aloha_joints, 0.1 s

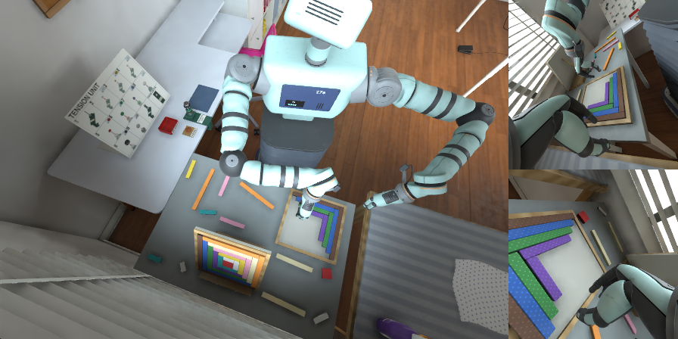R joints 80 17 -74 94 99 -130 141, 429 33 79, -26 -18 -95, 96 -16 -23, 19, tips 13 18 104, 13 61 106, 5 36 62. L joints 26 87 -26 122 118 -60 -16, 397 280 132, 1 0 -100, -42 91 0, 19, tips 12 -17 105, 13 -61 106, 5 -37 62. Torso joints 243. Base. Camera 667 -115 940, -40 -5 -91, -12 99 0
[0.450, 1.514, -0.448, 2.122, 2.053, -1.043, -0.272, 0.24, 0.012, -0.017, 0.105, 0.013, -0.061, 0.106, 0.005, -0.037, 0.062, 1.401, 0.301, -1.295, 1.647, 1.726, -2.277, 2.455, 0.23, 0.013, 0.018, 0.104, 0.013, 0.061, 0.106, 0.005, 0.036, 0.062, 0.243, 0.000, 0.000, 0.000]

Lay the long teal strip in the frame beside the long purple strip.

[0.448, 1.518, -0.444, 2.124, 2.057, -1.042, -0.274, 0.24, 0.013, -0.017, 0.105, 0.013, -0.061, 0.106, 0.005, -0.037, 0.062, 1.287, 0.535, -1.217, 1.900, 1.618, -2.231, 2.389, 0.23, 0.013, 0.018, 0.104, 0.013, 0.060, 0.106, 0.005, 0.037, 0.062, 0.243, 0.000, 0.000, 0.000]
